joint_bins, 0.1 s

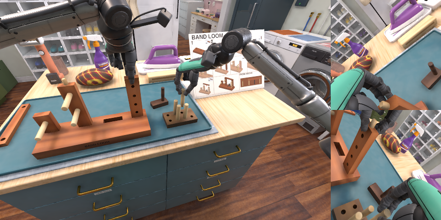R joints 71 39 -47 95 74 -75 -3, 575 -103 136, 4 7 -100, 67 73 8, 5, tips 15 38 124, 23 57 125, 6 59 125, -10 40 59, -21 40 53. L joints 109 31 -84 96 66 -91 74, 567 72 200, 0 -1 -100, -98 -20 1, 15, tips 15 -30 124, 24 -60 125, 6 -60 125, -10 -40 64, -21 -39 58. Torso joints 244. Base. Head -4 33. Camera 144 -6 417, 76 -6 -65, -7 -100 1

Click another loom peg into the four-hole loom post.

130 130 129 142 122 130 126 0 128 128 128 128 128 128 128 128 128 128 128 128 128 128 128 128 128 128 128 128 128 128 1 128 128 128 128 128 128 128 129 128 128 128 127 128 128 127 128 128 128 128 128 128
